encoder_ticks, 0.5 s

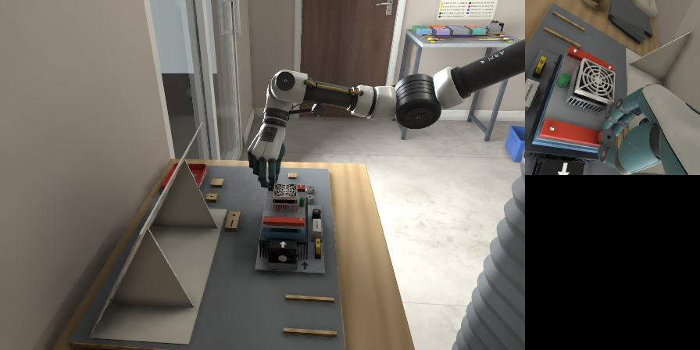R joints 40 32 58 59 -88 -68, 543 -417 954, 0 0 -100, 59 81 0, 18, tips 15 29 125, 24 62 126, 6 62 125, -10 41 66, -22 39 59. Torso joints 453. Base. Camera 728 378 1466, -17 -84 -52, -98 21 -2
2508,2411,2705,2714,1044,1276,18,15,29,125,24,62,126,6,62,125,-10,41,66,-22,39,59,453,0,0,2048

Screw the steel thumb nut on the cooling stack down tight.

2430,2425,2818,2700,1119,1453,0,19,62,111,21,45,119,5,47,118,-10,41,62,-21,40,56,453,0,0,2048
